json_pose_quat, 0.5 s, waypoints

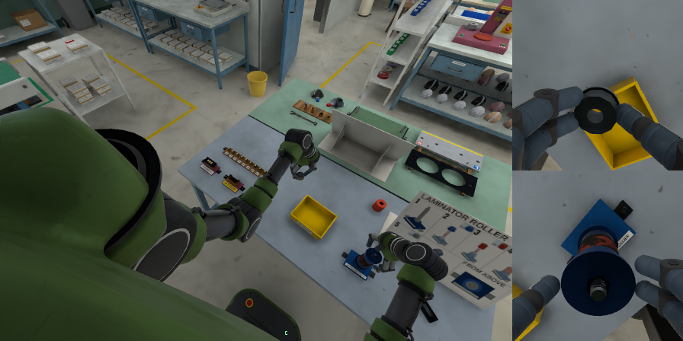R 510 -208 1007, 0 0 -100, -74 -67 0, 61, tips 0 -40 146, 12 38 146, -12 38 146. L 647 179 1061, -7 6 -100, 72 -69 -9, 25, tips 0 22 145, 12 -20 147, -12 -21 146. Base. Camera 95 41 1828, 48 33 -81, 56 -83 0
{"right": {"position": [0.510, -0.208, 1.007], "rotation": [0.001, -0.914, 0.406, 0.002], "gripper": 0.061, "thumb": [0.000, -0.040, 0.146], "index": [0.012, 0.038, 0.146], "middle": [-0.012, 0.038, 0.146]}, "left": {"position": [0.647, 0.179, 1.061], "rotation": [0.042, -0.920, -0.389, 0.018], "gripper": 0.025, "thumb": [0.000, 0.022, 0.145], "index": [0.012, -0.020, 0.147], "middle": [-0.012, -0.021, 0.146]}, "base": [0.000, 0.000, 0.000]}

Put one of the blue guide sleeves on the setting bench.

{"right": {"position": [0.510, -0.208, 0.996], "rotation": [0.001, -0.912, 0.410, 0.000], "gripper": 0.018, "thumb": [0.000, -0.012, 0.139], "index": [0.012, 0.016, 0.143], "middle": [-0.012, 0.016, 0.143]}, "left": {"position": [0.647, 0.179, 1.062], "gripper": 0.010, "thumb": [0.000, 0.008, 0.141], "index": [0.012, -0.008, 0.143], "middle": [-0.012, -0.009, 0.142]}}
